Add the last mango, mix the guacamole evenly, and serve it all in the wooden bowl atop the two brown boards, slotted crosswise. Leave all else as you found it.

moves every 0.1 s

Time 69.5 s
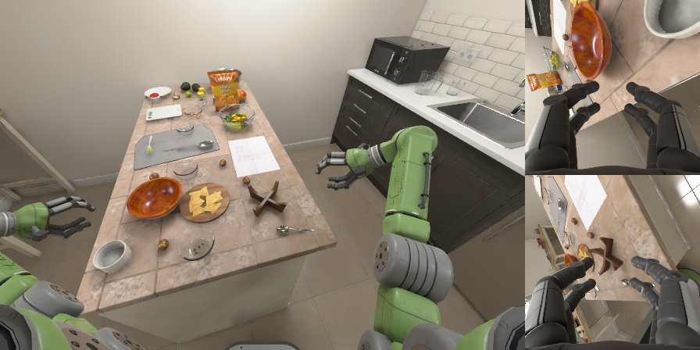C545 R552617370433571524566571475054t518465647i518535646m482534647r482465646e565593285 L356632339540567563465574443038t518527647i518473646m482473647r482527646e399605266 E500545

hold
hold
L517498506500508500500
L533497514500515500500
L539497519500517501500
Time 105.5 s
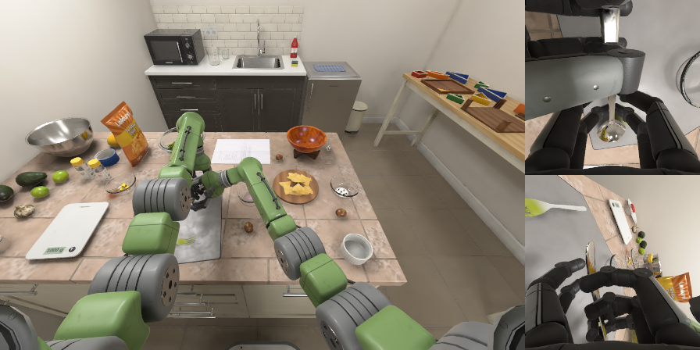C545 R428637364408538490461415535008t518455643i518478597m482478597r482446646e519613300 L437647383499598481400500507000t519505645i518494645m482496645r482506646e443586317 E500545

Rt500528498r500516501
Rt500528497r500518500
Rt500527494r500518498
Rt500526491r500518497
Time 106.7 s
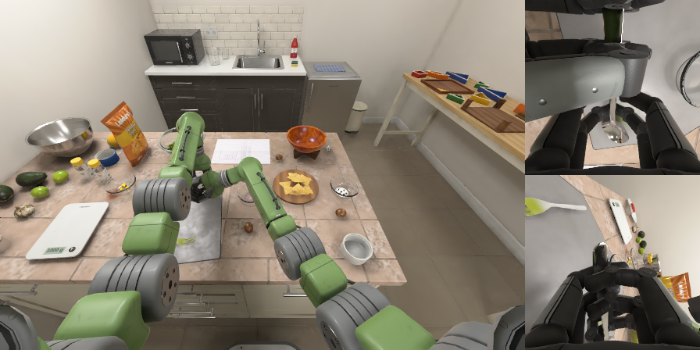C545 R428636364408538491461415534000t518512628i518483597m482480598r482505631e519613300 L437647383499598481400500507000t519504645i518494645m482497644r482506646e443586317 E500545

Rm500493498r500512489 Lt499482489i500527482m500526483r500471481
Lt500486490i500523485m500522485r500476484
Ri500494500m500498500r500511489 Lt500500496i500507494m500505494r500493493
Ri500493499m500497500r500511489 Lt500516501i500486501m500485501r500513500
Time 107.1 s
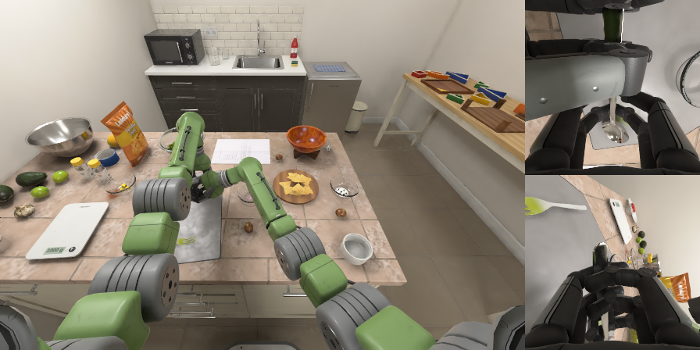C545 R428637364408539491461415534000t518513627i518483597m482480597r482509626e519613300 L437647383499598481400500507000t519507644i518495643m482495643r482507644e443586317 E500545

Rm500495500 Lt500521502i500478503m500477503r500521502
Rm500493499 Lr500519503
Ri500493498m500493498 Lt500509501i500489502m500488502r500511502
Lt500502500m500497500
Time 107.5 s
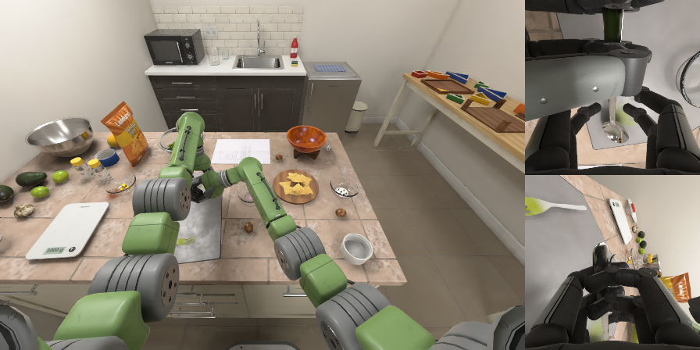C545 R428636364408538491461414534000t518513627i518483597m482480597r482509626e519613300 L437647383499598481400500507034t519525646i518475647m482475646r482525647e443586317 E500545

Lt500499500r500501500
Li500501500m500501500r500499500
hold
hold
Lt500499500i500501500m500501500r500499500
hold
Lr500499500
Lt500499501i500501500m500501501r500499500
hold
Lt500499500m500501500
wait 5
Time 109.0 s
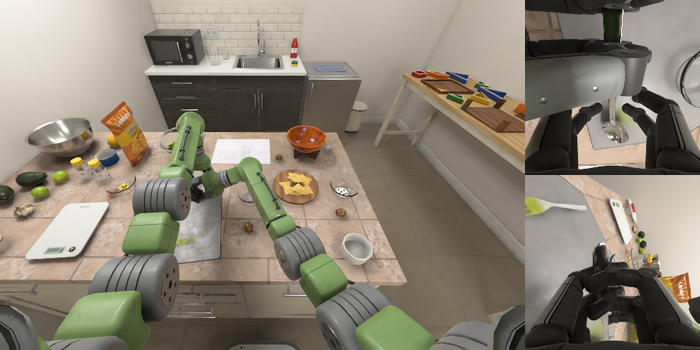C545 R428636364408539491461414534000t518513627i518483596m482480597r482509626e519613300 L437647383499598481400500507030t519523646i518477647m482477647r482523647e443586317 E500545

hold
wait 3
L501492503
R501498499 L500483509
R503495499e499496503 L498476513e498475517
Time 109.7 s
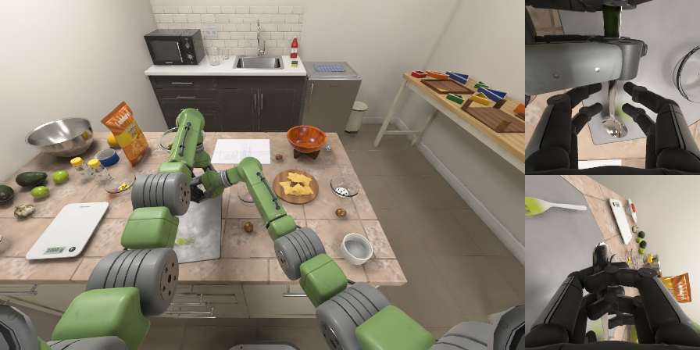C545 R428636364408539491461415534000t518513627i518483597m482480597r482509626e519613300 L436644386499598481400500507030t519523646i518477647m482477647r482523647e443582320 E500545

R504493499e500495503 L495472515e496469519
R509487498 L484473510501497500500e490472513
R515479498 L470479502502492500500
R519472496499500501500 L458489496504484500500
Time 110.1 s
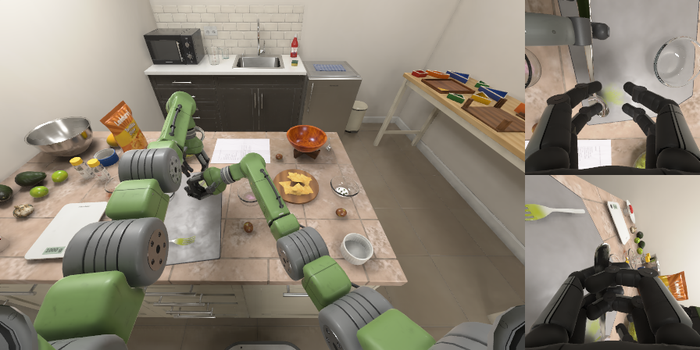C545 R432631364408538491461415535000t519514626i518484596m482479597r482508626e521612299 L429633391500598482400500501030t519523646i518477647m482477647r482523647e438570324 E500545

R521468493499500502500 L451497494506476500500
R525468503495502506500 L449504493507471500500
R530468519490504510500i500493499m500499501 L448504494508467501500
R535471530487506514500 L450504496509465501500
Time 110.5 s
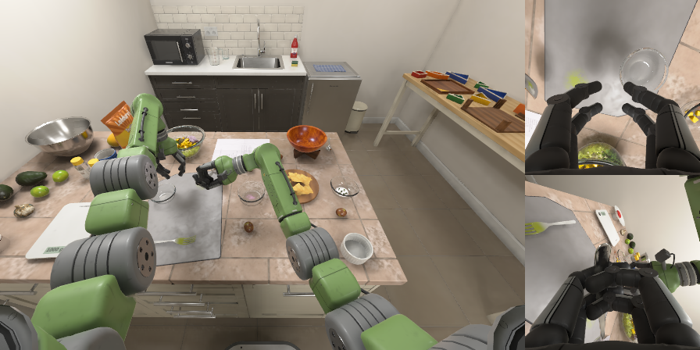C545 R442617367405530491469415543000t519514626i518484596m482479597r482507626e527611301 L407634390505600493408502461030t519523646i518477647m482477647r482523647e426574320 E500545

R538472533485507516500 L452503498509464501500
R541474531484507518500m500497502e511492511 L454502497509463500500e477514488
R542476528484508518500e511495508 L456501496509463500500e479514489
R544478526483508518500m500495501 L459501495509464500500
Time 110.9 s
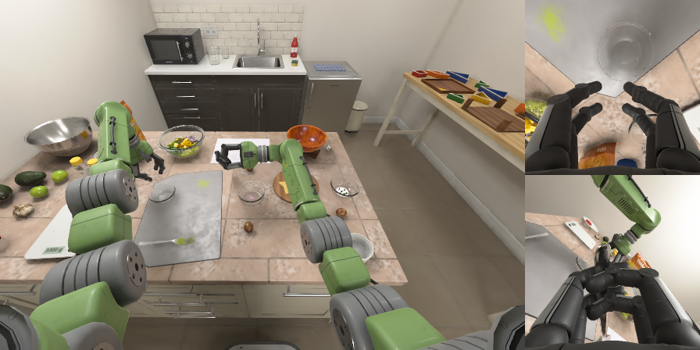C545 R459605381400504498496424565000t519515626i518484596m482479597r482508626e536607306 L386635389505600509443510419030t519523646i518477647m482477647r482523647e415579313 E500545

R545478525483508519500m500498501 L462499495509464501500
R546481524482509519500m500497501 L465500492508464501500
R547482523482509519500 L468499491508464501500
R549483522482509520500m500495502 L471498489509463500500
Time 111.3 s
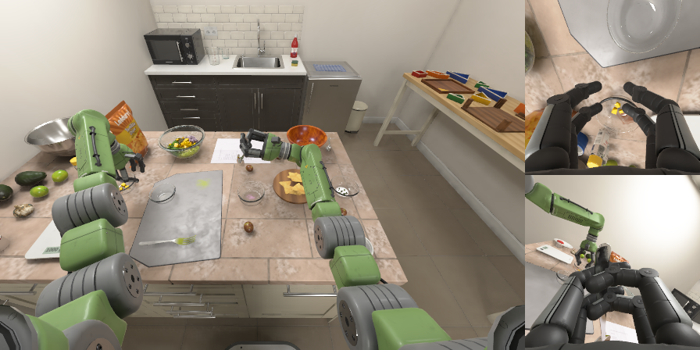C545 R479596393403478513523447582000t519515627i518484596m482479597r482508626e544608307 L369635388496598521493521402030t519523646i518477647m482477647r482523647e410584307 E500545

R550485520481509520500m500495501 L475498487509463500500
R550487518481510520500m500494500 L481498483509464501500
R551487516481510521500 L487498481508464501500
R553490514481510521500 L495498482507469500500
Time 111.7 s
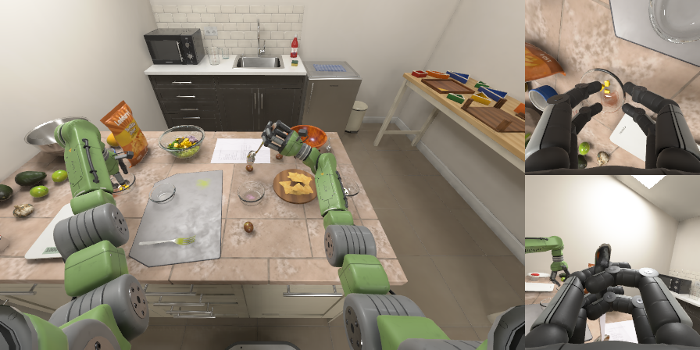C545 R501590403417458536546483587000t519515626i518484596m482479597r482508626e550613303 L360635382482594528544533417030t519523646i518477647m482477647r482523647e412593300 E500545

R553492512481510521500 L502498485506476500500
R553494511481510521500m500499501 L504499491503486501500
R554495509481510521500 L503499496
R554497507480510521500 L501498499500499500500
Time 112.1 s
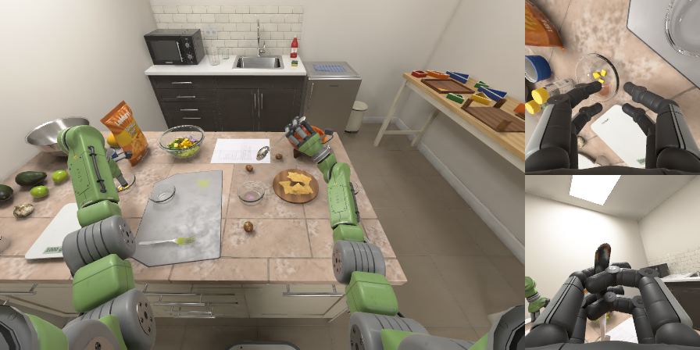C545 R524587409438449560557524579000t519515625i518484596m482480597r482508626e554619295 L360635378475593528562538431030t519523646i518477647m482477647r482523647e414597297 E500545

R554499506480510521500m500496502
R554501503481510521500m500495501
R555502501481510521500i500493499m500494500
R554506497481509520500
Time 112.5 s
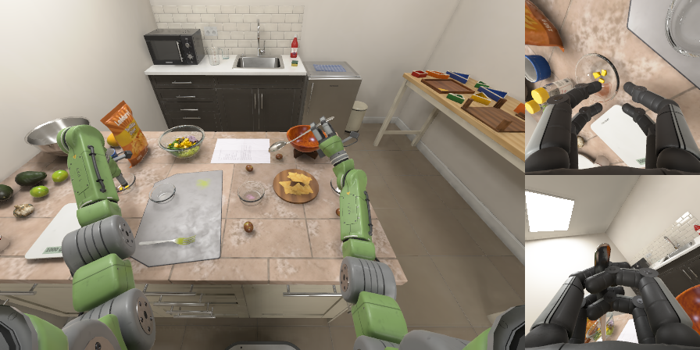C545 R549588412463455582553562558000t519515625i518484596m482480597r482509625e557620285 L360635378475593528562537431030t519523646i518477647m482477647r482523647e415596297 E500545

R553509494482509519500m500498501
R545510493485508515500m500497502
R534508493489506511500m500496502
R520505495493504507500m500495501
